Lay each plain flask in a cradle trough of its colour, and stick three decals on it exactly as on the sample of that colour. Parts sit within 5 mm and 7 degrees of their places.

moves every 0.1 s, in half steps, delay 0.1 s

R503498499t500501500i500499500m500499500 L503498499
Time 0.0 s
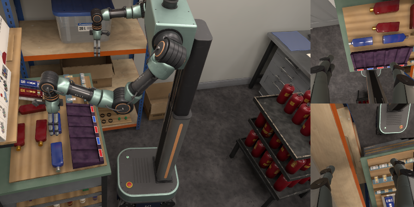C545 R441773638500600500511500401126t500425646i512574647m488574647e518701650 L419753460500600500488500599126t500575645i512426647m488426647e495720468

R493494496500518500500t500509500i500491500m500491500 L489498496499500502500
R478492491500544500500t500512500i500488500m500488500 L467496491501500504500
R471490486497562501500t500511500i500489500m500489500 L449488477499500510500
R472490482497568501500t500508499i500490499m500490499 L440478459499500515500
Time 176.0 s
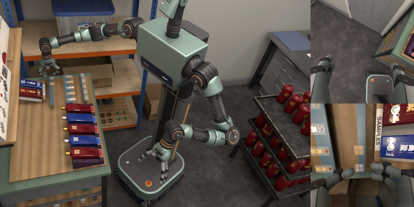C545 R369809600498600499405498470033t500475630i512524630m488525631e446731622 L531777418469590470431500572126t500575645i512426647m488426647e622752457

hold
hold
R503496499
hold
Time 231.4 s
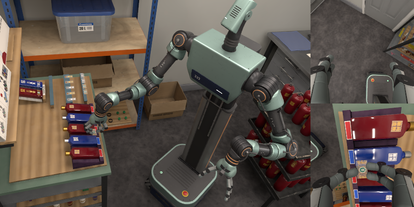C545 R458803485479598493406478473015t500483629i512516631m488516631e527760541 L605777402470590468427500568126t500575645i512426647m488426647e693752446

R519524424498500506500
R509530446498500506500
R502530467
R498526487
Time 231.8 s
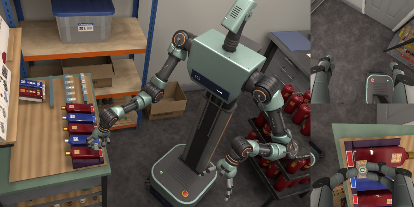C545 R463809464473596492408472474015t500483629i512516631m488516631e533758527 L605777402470590468427500568126t500575645i512426647m488426647e693752446

R495520496
R495516503
R497510503
R499506502
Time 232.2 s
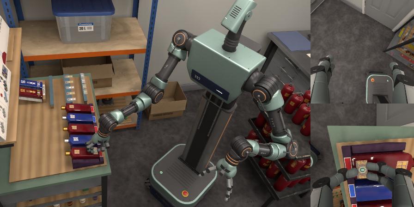C545 R462814462473596492408472474015t500483629i512516631m488516631e532756525 L605777402470590468427500568126t500575645i512426647m488426647e693752446

hold
R501498503
hold
hold
R499498502i500500499
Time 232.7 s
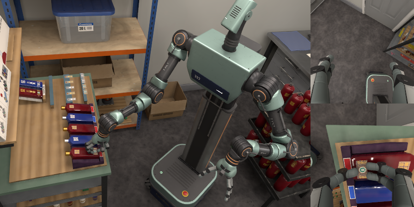C545 R462815462473596492408472474015t500483629i512516631m488516631e532756525 L605777402470590468427500568126t500575645i512426647m488426647e693752446

R497500501t500498500i500502500m500502500
Rt500497500i500503500m500503500
R497498501499500502500t500496500i500504500m500504500
R499496502498500506500
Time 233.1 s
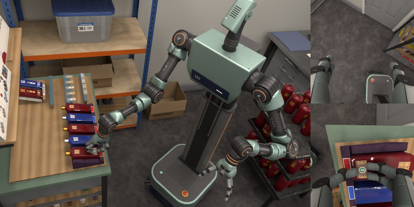C545 R462815462473596492408472474018t500482629i512517631m488517631e532756525 L605777402470590468427500568126t500575645i512426647m488426647e693752446

R501496503497500509500t500498500i500501500m500501500
R503496503494500517500
R503494503494500523500t500499501
R505496504
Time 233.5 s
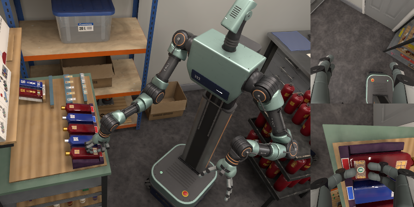C545 R461814462466593490410464474023t500479629i512519631m488519631e535758527 L605777402470590468427500568126t500575645i512426647m488426647e693752446

R501496503498500506500
hold
Rt500501500
hold
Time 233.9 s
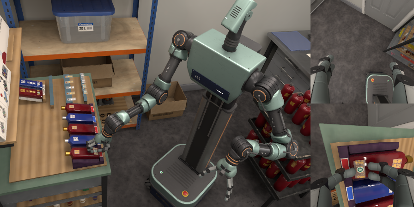C545 R461814462459591488413457475024t500478630i512519631m488519631e539761528 L605777402470590468427500568126t500575645i512426647m488426647e693752446

hold
hold
hold
hold
R501494504502498494500t500499499i500502500m500501500
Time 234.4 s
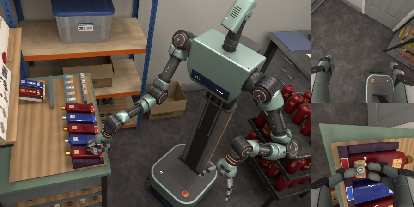C545 R461814462459591488413458475023t500479630i512519631m488519631e539761528 L605777402470590468427500568126t500575645i512426647m488426647e693752446

R503490505504498489500
R504490506504498489500
R507490504503500491500t500499500m500501500
R507494504
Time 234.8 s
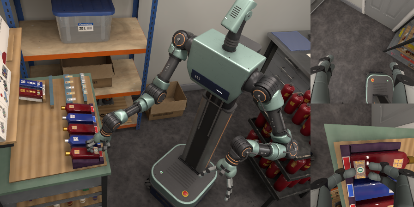C545 R462813463466593490411464473025t500478629i512521631m488520631e536759528 L605777402470590468427500568126t500575645i512426647m488426647e693752446

R503496503
hold
hold
Rt500509507
Rt500510507
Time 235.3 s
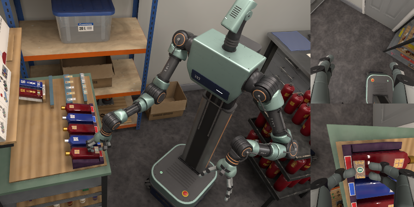C545 R463812463467594490410465473026t500478629i512521631m488521631e536759528 L605777402470590468427500568126t500575645i512426647m488426647e693752446

Rt500509505
hold
hold
hold
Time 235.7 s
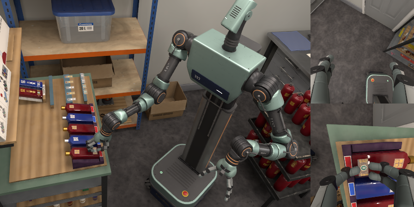C545 R463812463467594490410465473016t500488636i512521631m488521631e536759527 L605777402470590468427500568126t500575645i512426647m488426647e693752446

hold
hold
hold
R501500503
R502502501499500497500
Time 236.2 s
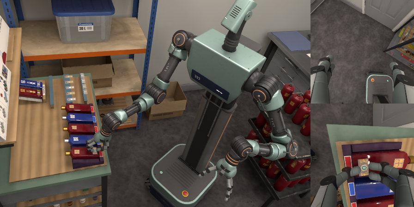C545 R463812463467594490410465473016t500488636i512521631m488521631e536759528 L605777402470590468427500568126t500575645i512426647m488426647e693752446

R504504501
R503502503
R503502503
hold
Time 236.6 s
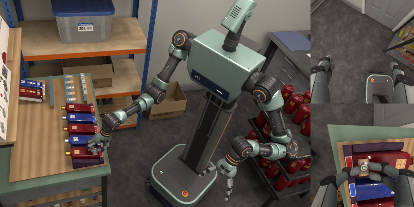C545 R463813463468594490410466473016t500488636i512521631m488521631e536759528 L605777402470590468427500568126t500575645i512426647m488426647e693752446

hold
hold
Ri500491503m500491503
hold
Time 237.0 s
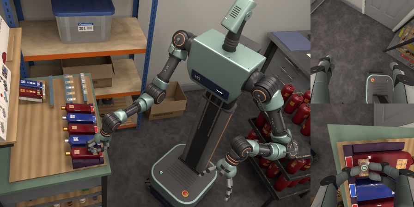C545 R463813463468594490410466473015t500488636i512521631m488521631e536759528 L605777402470590468427500568126t500575645i512426647m488426647e693752446

Ri500491503m500491503
Ri500491503m500491503
Ri500491502m500491502
Ri500491502m500492502
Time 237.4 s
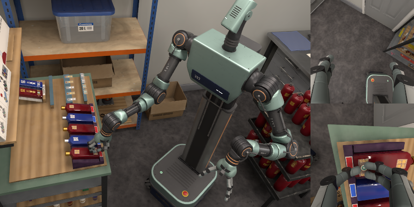C545 R463813463468594490410466473006t500488636i512511635m488511635e536759528 L605777402470590468427500568126t500575645i512426647m488426647e693752446

Ri500496503m500497503
Ri500500504m500500504
Ri500503505m500502505
hold
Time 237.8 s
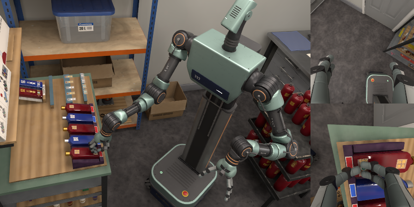C545 R463813463468594490410466473000t500488636i512504638m488504638e536759528 L605777402470590468427500568126t500575645i512426647m488426647e693752446

Ri500505505m500504505
Ri500507506m500508506
Ri500510506m500511506
R499504502502500494500i500514507m500516507
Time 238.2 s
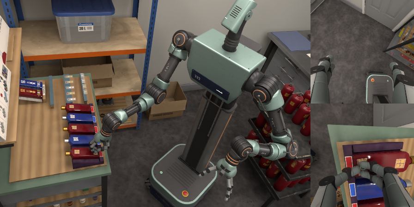C545 R463813463467594490410466473000t500487638i512503640m488502640e536759528 L605777402470590468427500568126t500575645i512426647m488426647e693752446

R497506501504500489500i500518507m500520507
R497508501504500489500
R495512503503500492500i500508505m500507505
Rm500502504
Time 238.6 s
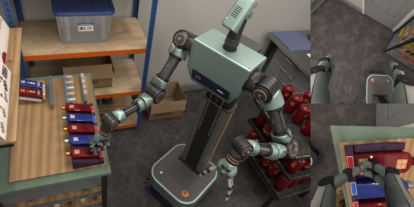C545 R464812463472596492408471473005t500488636i512509643m488511643e534757526 L606777403470590468427500568126t500575645i512426647m488426647e693752446

Ri500504504m500499503
R499514504i500506505m500500504
R503514505i500509505m500503504
R506514506i500513506m500506505
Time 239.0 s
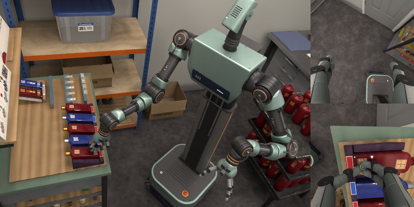C545 R463812463473596492408472473002t500488636i512507644m488507644e533757526 L606777403470590468427500568126t500575645i512426647m488426647e692753446

R506514506
R506508506502500494500
R503500505502500488500
R495488503504500482500
